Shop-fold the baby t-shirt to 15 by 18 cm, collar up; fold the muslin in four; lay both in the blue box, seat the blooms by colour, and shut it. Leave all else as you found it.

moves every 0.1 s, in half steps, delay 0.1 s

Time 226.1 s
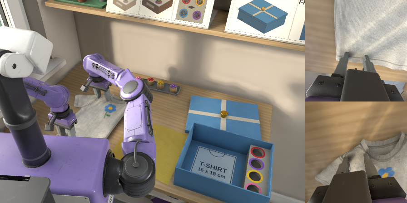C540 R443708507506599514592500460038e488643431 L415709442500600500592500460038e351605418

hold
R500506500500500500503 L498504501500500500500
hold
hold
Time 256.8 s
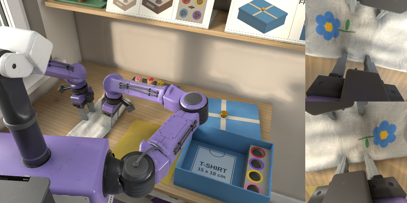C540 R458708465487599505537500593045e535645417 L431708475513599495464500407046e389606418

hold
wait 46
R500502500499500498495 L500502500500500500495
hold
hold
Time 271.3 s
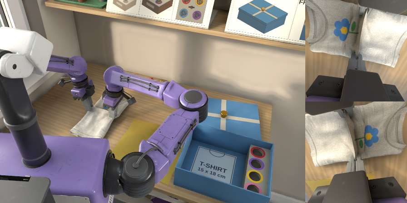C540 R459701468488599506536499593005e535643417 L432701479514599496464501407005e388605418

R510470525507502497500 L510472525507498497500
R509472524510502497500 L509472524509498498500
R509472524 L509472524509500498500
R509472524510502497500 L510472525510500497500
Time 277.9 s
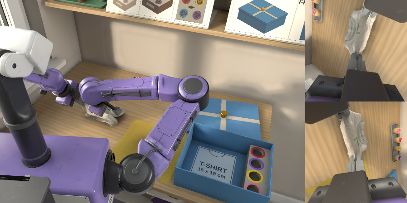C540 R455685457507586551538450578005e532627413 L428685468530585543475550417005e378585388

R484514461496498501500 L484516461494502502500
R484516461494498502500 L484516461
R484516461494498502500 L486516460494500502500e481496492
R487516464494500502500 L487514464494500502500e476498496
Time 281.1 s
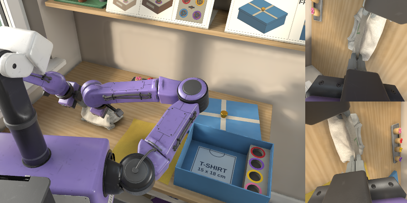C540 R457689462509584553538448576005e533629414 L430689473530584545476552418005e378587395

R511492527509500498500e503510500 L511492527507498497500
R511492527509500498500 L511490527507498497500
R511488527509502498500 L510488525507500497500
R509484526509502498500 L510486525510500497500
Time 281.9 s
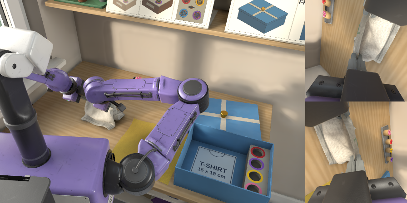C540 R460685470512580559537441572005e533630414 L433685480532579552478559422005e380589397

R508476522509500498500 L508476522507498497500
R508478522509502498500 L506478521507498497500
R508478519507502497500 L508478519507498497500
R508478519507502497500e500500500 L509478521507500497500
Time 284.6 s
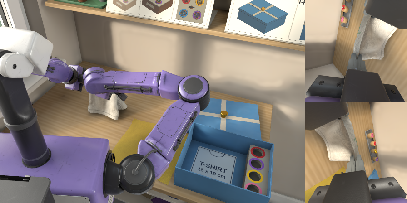C540 R462673476516571568535431564005e533626412 L435673487535571561483569429005e381587393

hold
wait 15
Le493500503
Le486500509
Le479500512
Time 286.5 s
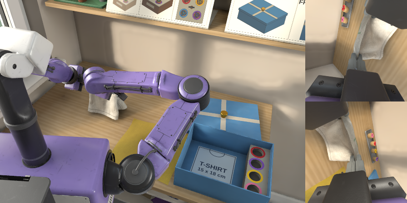C540 R462673476516571568535431564005e533626412 L435673487535571561483569429005e381587393

Le476502515
Le471502515
Le468504518
Le464506522
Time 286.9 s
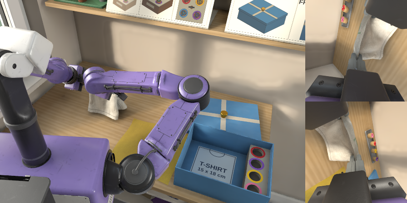C540 R462673476516571568535431564005e533625412 L435673487535571561483569429005e376587396

Le455510527
Le444514533
L500500500e432522543
Le433524541
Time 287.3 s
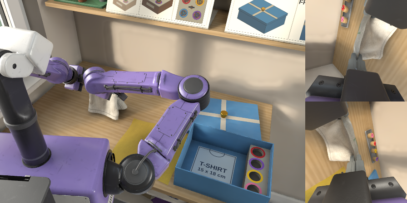C540 R462673476516571568535431564005e533626412 L435673487535571561483568429005e368589401

L498498501
hold
hold
hold
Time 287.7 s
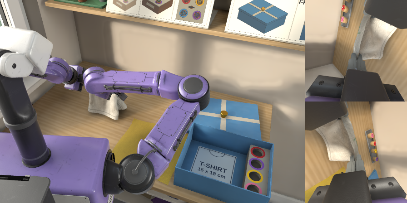C540 R462673477516571568535431564005e533625412 L435673487535571561483569429005e362592404

hold
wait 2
R483498460500500500500e494490499 L486496460
R469498420496500501500e486474496 L470496419497500503500e472474440
R454506383491500502500e479464494 L455506382493500503500e445476432
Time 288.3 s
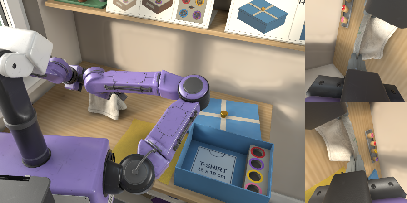C540 R461673475516572568535432564005e532624412 L435673485535571561483569429005e361590401

R450518368488498504500e475460495 L449520367487502506500e413496452
R451540370482498507500e473470501 L449542371482502507500e396520486
R455560382478498508500e474482509 L454562383476504509500e392540516
R461578395474496509500 L461578395473504511500e410548535
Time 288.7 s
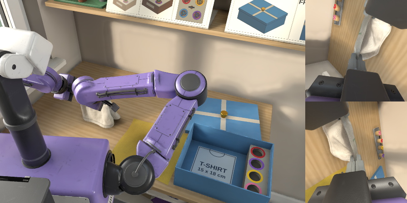C540 R455674458514575565536435567005e530620411 L428674469534575557481565426005e352589395

R466584407472496510500 L466584407470504511500e439544536
R472580425472496510500 L472580425473504511500
R479568442476496509500 L479568442476504509500
R487546464482498507500 L487546464
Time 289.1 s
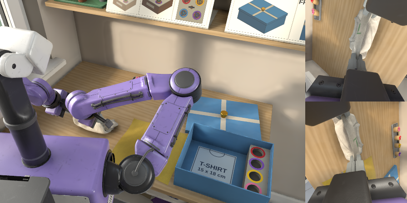C540 R449687443508584554538448576005e526622415 L422687453530584545476552418005e341596401

L494526479
hold
L499504496
L499502498498500501500
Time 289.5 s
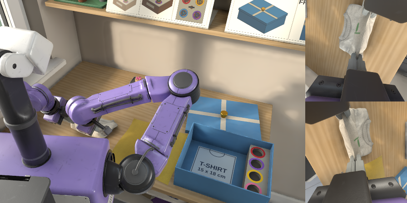C540 R448692439506587549538453580005e526623416 L421692450529587540474547416005e341596402

hold
L500500500
hold
R502500499
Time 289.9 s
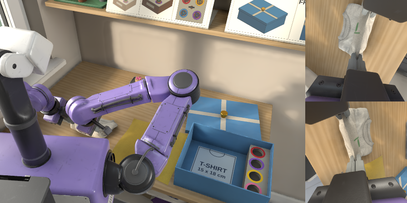C540 R448692439506587548538453580005e526623416 L421692450528587540474547416005e341596402

hold
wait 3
R497504497498500501500 L497504497497500500500
R497508493496500501500 L497508493
R494514487494498502500 L494516487496500501500
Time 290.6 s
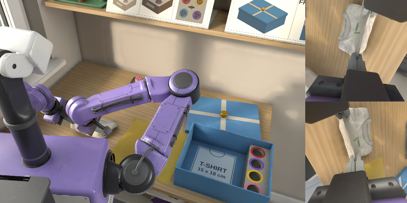C540 R448692439506587549538453580005e526623416 L421692450528587540474547416005e341596402

R493520482494498502500 L493520482494502502500
R492524478493498503500 L494524479493502503500
R492526478493498503500 L492526478493502503500
R492526481493500503500 L492526481493500503500
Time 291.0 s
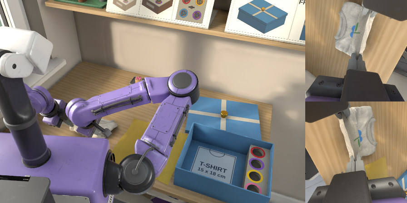C540 R447694437505589546538456581005e525624417 L420694448528589537473544414005e341597402

R492526481493500503500e496518511 L492526481493500503500
R492528481493500503500e494518512 L492528481493500503500
R493528482e494520512 L492528481494502502500e501508514
R493526482494498502500 L493528482494502502500
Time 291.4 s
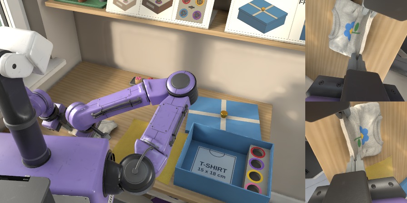C540 R446698434503590543539459583005e524626418 L419698445527590534472541413005e342597404

R495524484494498502500 L495526484494502502500
R494520487 L496520488
R497516490496500501510 L497516490496500501510
L498510494497500500503
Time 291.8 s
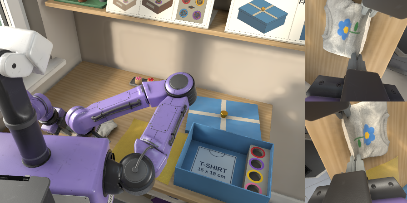C540 R445702432502592540538462584005e523629420 L418702442526591531471538412006e342598406

R499506496 L499504496
R499502498500500500497 L499502496500500500505
hold
hold
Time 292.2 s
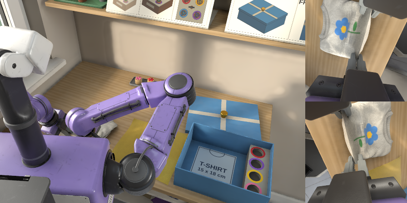C540 R444703431502592539539463584012e523629420 L418703441526592530471537412015e343598406

L500500500
hold
hold
R499500498500500500503
hold
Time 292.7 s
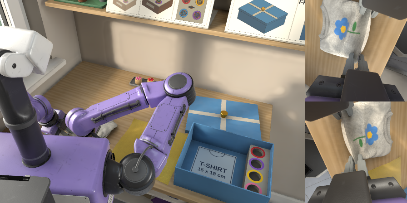C540 R444703431502592540539463584013e523629420 L417703441526592530471537412015e343598406

R500500500500500500497
hold
hold
hold
hold
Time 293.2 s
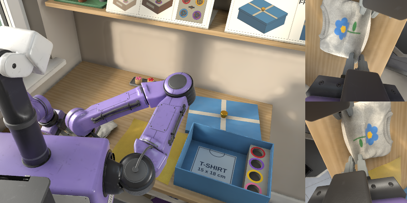C540 R444703431502592540539463584012e523629420 L418703441526592530471537412015e343598406

hold
R500500500500500500503
hold
hold
R499500498500500500497
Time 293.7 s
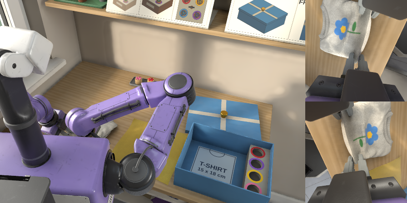C540 R444703431502592540539463584015e523629420 L418703441526592530471537412015e343598406

hold
hold
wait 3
R502500499500500500503
hold
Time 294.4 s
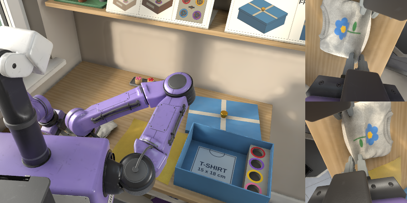C540 R444703431502592540539463584012e523629420 L418703441526592530471537412015e343598406

hold
R501498502500500500497
hold
hold
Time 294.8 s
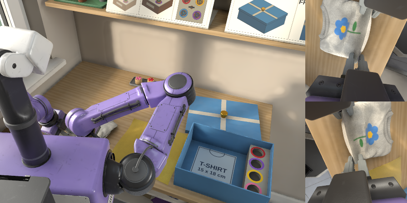C540 R444703431502592540538463584012e523629420 L418703441526592530471537412015e343598406

R500500500
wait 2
R500500500500500500503
hold
R500500500
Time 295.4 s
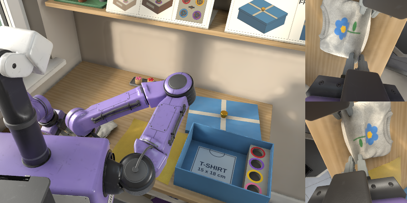C540 R444703431502592540538463584015e523628420 L418703441526592530471537412015e343598406

R500500500500500500497
hold
hold
hold
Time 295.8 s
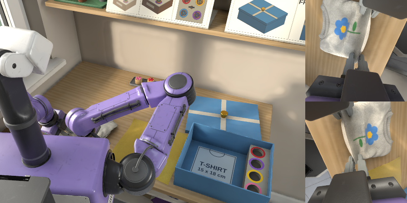C540 R444703431502592540538463584012e523628420 L418703441526592530471537412015e343598406

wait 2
R500500500500500500503
hold
R500500500500500500497
hold
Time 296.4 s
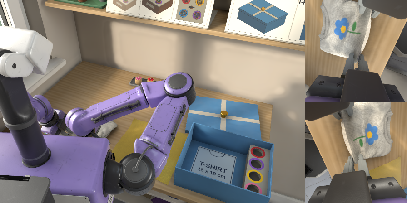C540 R444703431502592540538463584012e523629420 L418703441526592530471537412015e343598406

hold
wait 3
R500500500500500500508 L500500500500500500506
R499500498 L499498498
R499498498500500500507 L499498498500500500504
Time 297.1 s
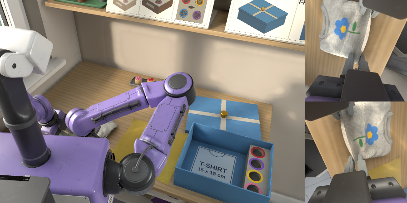C540 R444703431502592540538463584017e523629420 L418703441526592530471537412021e343598406

R499496496498500501500 L499496496498500501500
R499492496498500501504 L499494496498500501503
R499490496 L499490496
R499486496497500500500 L500486497497500500500
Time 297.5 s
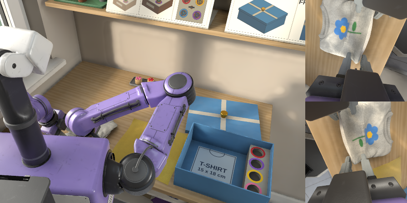C540 R444703430502592539539463585028e523628420 L417703441525592530471537412028e342598406

R499484498 L499484498
R500482500497500500504 L499482498497502500504
R500480500498500501500 L500478500
R501476502e512498493 L501476502498500501500
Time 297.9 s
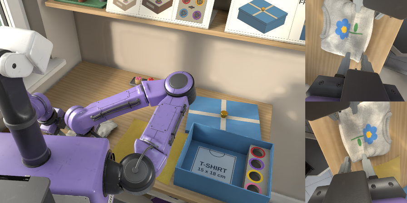C540 R444701430502593538539464585032e524627419 L417701441526592529471536411032e340598404

R501474502498498501500 L501474502498500501500
R500474503 L503474503
R501476504498500501500 L501476504498500501500
R502476506498500501500 L502478506498500501503
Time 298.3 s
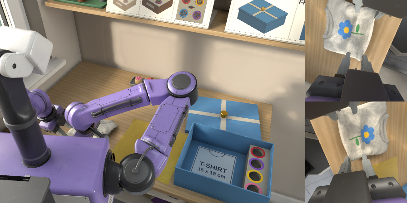C540 R444697430501593537538465586032e525626418 L417697441525593528470535411032e338598403

R508480509496500501500 L502480512496500501500
R514482514 L504480517
R523484522494500502500 L506482529494502502500
R532484530493500503500 L506484542493502503500
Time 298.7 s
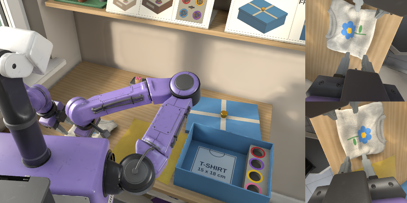C540 R445694432500593536538467586032e528626416 L418694442525593527470533411035e337599403

R541484538491498505500 L506486552491502505500
R549486545490498503500e561536471 L507486559488502504500
R553486547488498504500e559536468 L508486563488502504500
R556488547488498504500e553534467 L506488565488502504500
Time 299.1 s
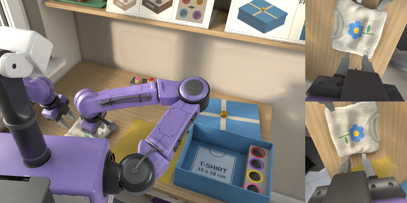C540 R451691437498595531538472588032e537630412 L419691450523595522469528409035e338602408

R552488545490498503500e549528468 L506490562490500503500
R547490539491500502500 L507490556491500502500
R538494531494500502500 L505492545494500502500
R527494524494500502500 L502494534
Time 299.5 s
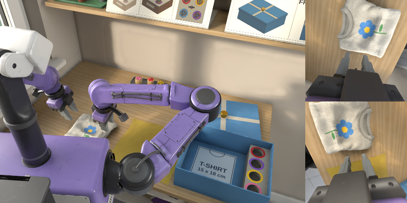C540 R459690444496596526538477590032e543634407 L420690459521596516468523408035e340605413

R517498515 L501496520497500503500
R509498508
hold
hold
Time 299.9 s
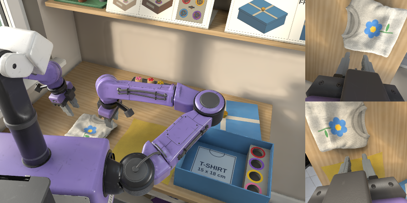C540 R462689446495597524538480590032e544635406 L420689462520597515467521408035e341606414

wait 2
Le511486491
Le529466479
Le546450468
L500500500e555446463
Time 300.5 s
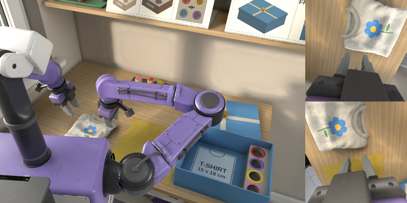C540 R462689446495597524538480590032e544635406 L420689462520597514467520408035e345602412

Le546458471
hold
hold
hold
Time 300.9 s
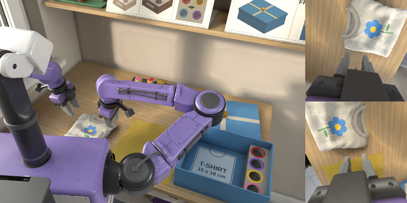C540 R462689446495597524538480590032e544635406 L420689462520597514467521408035e350597409

hold
hold
R504504502498500501500 L498504504497502500497
R507508505494500502496 L496508511494502502494
R513518513488498504500 L494518521488502504500
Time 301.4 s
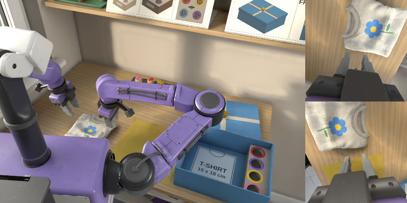C540 R462690446495597524538480590031e545635406 L420690463520597514467520408029e350598409

R517526517484498505495 L491526530484502505495
R523534522481496508500 L489534537481502508500
R525538524479496509497 L487538541478504508497
R523540522479496509500 L486540540479504509500
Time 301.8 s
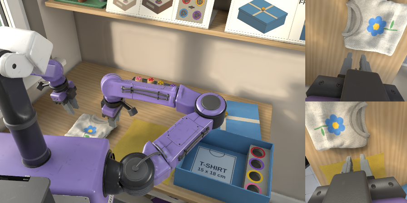C540 R465693449492598516538488592020e546639405 L419693467517598506466512407021e352603416

R519540520481498508500 L486542534481504508500
R515538516485498504500 L490540526487502506500
R510538510e499524506 L493538516
R505536506e499522506 L496534508
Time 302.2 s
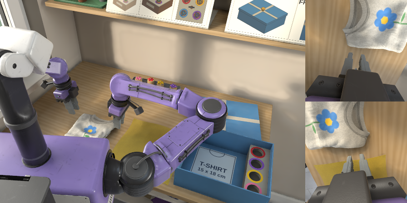C540 R468699452488599506536499593020e547642406 L417699472513599496464501407021e355608422

R501536502498500501500e503526503 L500534503
R500532503e498516504 L500532500500500500500
R498532501e498516504 L502532499
R498526501 L502528499
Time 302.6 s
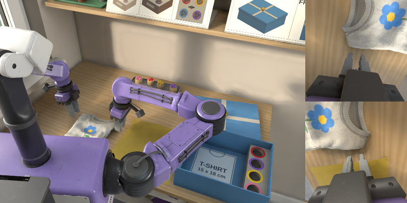C540 R468705452487599505536500593020e547645406 L417704473513599495464500407021e356611424

R497520500 L502522499
R497514500 L504514499
R496508501 L506508498
R491504502 L507504497
